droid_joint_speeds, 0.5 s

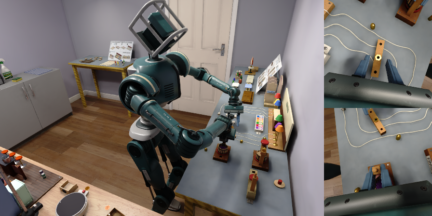R joints 70 23 -96 98 -103 48 -16, 403 61 72, 0 52 -85, 100 0 0, 15. L joints 24 63 -42 102 -93 60 -52, 424 263 53, 15 -50 -85, -96 -28 0, 42. Torso joints 463. Base. Camera 508 -875 777, -41 78 -48, 90 43 -6

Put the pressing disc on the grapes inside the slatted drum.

[0.00, 0.02, 0.00, 0.01, 0.01, -0.01, -0.01, 0.71, 0.00, 0.00, 0.00, 0.00, 0.00, 0.00, 0.00, 0.62, 0.001, 0.000, 0.000, 0.000]
